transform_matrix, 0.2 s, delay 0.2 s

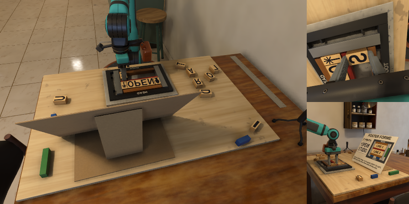R 525 41 59, 0 0 -100, -95 -31 0, 47. Camera 1215 202 593, -70 -2 -71, -6 100 3
matrix: 0.307 -0.952 0.000 0.525 -0.952 -0.307 0.002 0.041 -0.002 0.000 -1.000 0.059; gripper: 0.047

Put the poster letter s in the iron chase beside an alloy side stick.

matrix: 0.307 -0.952 0.000 0.525 -0.952 -0.307 0.008 0.040 -0.008 -0.002 -1.000 0.057; gripper: 0.032
